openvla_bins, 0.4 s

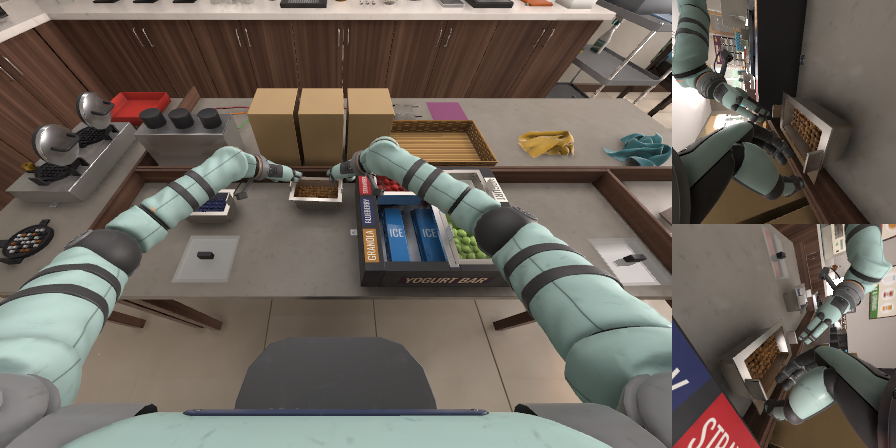R 18 -139 702, 2 6 100, -100 -4 3, 24, tips 13 21 104, 18 58 105, 3 57 105. L -148 -146 706, 3 -11 99, -100 -4 3, 24, tips 12 -21 105, 20 -57 105, 6 -58 105. Base. Head 0 50. Camera 607, 0 -56 -83

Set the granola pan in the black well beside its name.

128 140 146 128 128 128 76 128 128 128 128 128 128 128 128 128 128 140 146 128 128 128 76 128 128 128 128 128 128 128 128 128 128 128 128 128 128
